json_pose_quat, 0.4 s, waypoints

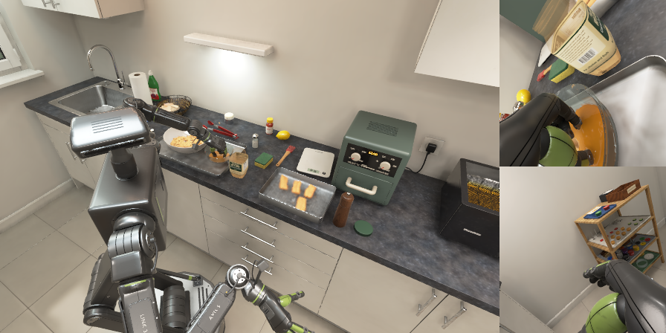R 486 -421 110, 90 -4 -43, -4 -100 0, 96, tips 15 -12 123, 21 106 124, 4 106 126, -13 107 121, -27 101 104. L 346 470 25, 8 20 -98, -95 31 -2, 12, tips 14 -28 125, 15 -65 126, 7 -44 74, -10 -40 66, -22 -39 59. Base. Camera 255 -701 911, 16 76 -63, 98 -21 1
{"right": {"position": [0.486, -0.421, 0.110], "rotation": [0.011, 0.845, -0.019, 0.535], "gripper": 0.096, "thumb": [0.015, -0.012, 0.123], "index": [0.021, 0.106, 0.124], "middle": [0.004, 0.106, 0.126], "ring": [-0.013, 0.107, 0.121], "little": [-0.027, 0.101, 0.104]}, "left": {"position": [0.346, 0.470, 0.025], "rotation": [0.093, -0.584, 0.805, 0.056], "gripper": 0.012, "thumb": [0.014, -0.028, 0.125], "index": [0.015, -0.065, 0.126], "middle": [0.007, -0.044, 0.074], "ring": [-0.010, -0.040, 0.066], "little": [-0.022, -0.039, 0.059]}, "base": [0.000, 0.000, 0.000]}

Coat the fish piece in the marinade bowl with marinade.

{"right": {"position": [0.486, -0.420, 0.110], "rotation": [0.011, 0.845, -0.019, 0.534], "thumb": [0.015, -0.013, 0.123], "middle": [0.004, 0.106, 0.125], "ring": [-0.013, 0.106, 0.122], "little": [-0.028, 0.104, 0.102]}, "left": {"position": [0.345, 0.471, 0.024], "rotation": [0.089, -0.584, 0.805, 0.058], "gripper": 0.000, "thumb": [0.017, -0.043, 0.120], "index": [0.018, -0.048, 0.121], "middle": [0.007, -0.044, 0.071], "ring": [-0.010, -0.040, 0.062], "little": [-0.021, -0.040, 0.056]}}
